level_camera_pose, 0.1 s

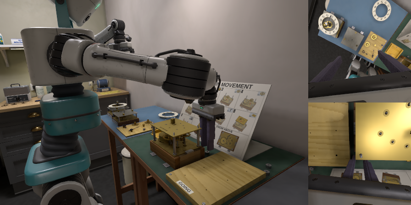R 183 318 636, 0 100 0, -37 0 93, 26. L -185 40 1054, 0 100 0, 92 0 -40, 128. Base. Camera 357, -1 21 98, 100 7 0
R546579409500600500463500593026 L454510514500600500592500460128 B500500500

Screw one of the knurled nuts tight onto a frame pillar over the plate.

R546582409
